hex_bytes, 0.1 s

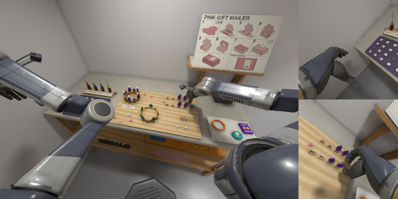R 270 491 482, 0 100 1, 20 -1 98, 23, tips 15 28 124, 24 66 125, 6 66 125, -10 41 65, -22 39 59. L -509 314 313, 0 100 -1, 89 0 -45, 96, tips 15 12 123, 21 -106 124, 4 -106 125, -13 -107 122, -28 -104 102. Base. Camera 594, 0 71 70, 100 0 0

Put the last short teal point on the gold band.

76481E877800800800C1F8008008008008008008008008008008008008008008008028047FE800800800000800800800800800800800800800800800800800800800800800800
